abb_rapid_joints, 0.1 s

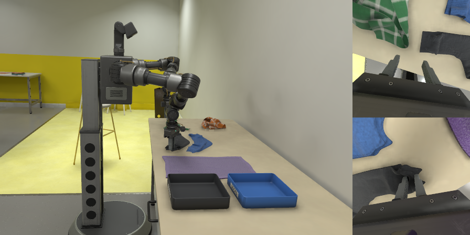R joints 87 29 -124 125 -59 -24 37, 371 -205 835, 4 4 -100, -59 -81 -5, 18. L joints 97 21 -111 131 -72 -7 26, 378 153 938, 0 0 -100, 13 -99 0, 60. Torso joints 781. Base. Camera 139 -1819 1385, 15 96 -22, 99 -14 5
T_ROB_R: MoveAbsJ [86.7,28.7,-123.8,125.5,-59.0,-24.2,37.0], vmax, fine, tool0;
T_ROB_R: g_MoveTo 17.8;
T_ROB_L: MoveAbsJ [97.1,20.6,-111.1,130.8,-71.5,-7.0,25.6], vmax, fine, tool0;
T_ROB_L: g_MoveTo 59.6;
Set_torso [780.9];
Set_base [0.0,0.0,0.0];

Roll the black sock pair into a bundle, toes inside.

T_ROB_R: MoveAbsJ [86.5,28.3,-123.7,124.7,-58.8,-24.0,36.8], vmax, fine, tool0;
T_ROB_R: g_MoveTo 12.9;
T_ROB_L: MoveAbsJ [97.1,20.6,-111.1,130.7,-71.5,-6.9,25.5], vmax, fine, tool0;
Set_base [-0.1,0.0,0.0];
